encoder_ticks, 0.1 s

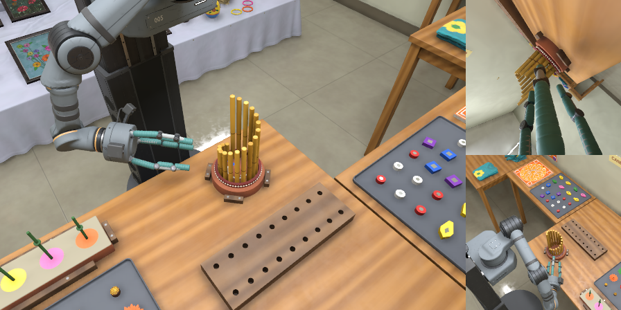R joints -5 105 110 56 -3 114 -120, 362 -125 92, 71 69 -14, -10 -11 -99, 64. Torso joints 865. Base. Camera 879 -428 752, -49 44 -75, 67 74 -1
1993,3248,3296,2691,2017,3343,683,64,865,0,0,2048

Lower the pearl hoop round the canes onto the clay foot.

2022,3238,3277,2697,1982,3369,673,64,864,0,0,2048
